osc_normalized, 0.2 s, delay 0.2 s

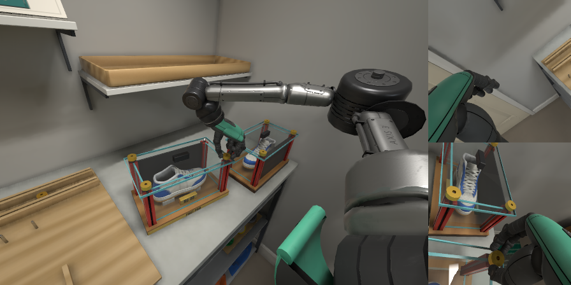R 426 -415 177, 1 -1 -100, -48 -88 0, 19, tips 13 28 124, 25 61 125, 5 64 125, -10 42 56, -22 42 51. L 444 427 421, 0 1 -100, -100 0 0, 96, tips 15 12 123, 21 -106 124, 4 -106 125, -13 -107 122, -28 -104 102. Base. Head -42 26. Camera 128 -61 494, 61 -60 -52, -66 -75 9

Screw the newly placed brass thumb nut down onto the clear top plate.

[0.000, 0.005, 0.003, -0.004, 0.014, 0.609, 0.46, 0.000, -0.007, -0.006, 0.000, 0.007, -0.006, 0.000, -0.003, -0.006, 0.000, 0.000, 0.000, 0.000, 0.000, 0.000, 0.000, 0.000, 0.000, 0.000, 0.000, 0.000, -1.00, 0.000, 0.000, 0.000, 0.000, 0.000, 0.000, 0.000, 0.000, 0.000, 0.000, 0.000, 0.000, 0.000, 0.000, 0.000, 0.000, 0.000, 0.000, 0.000, 0.000]
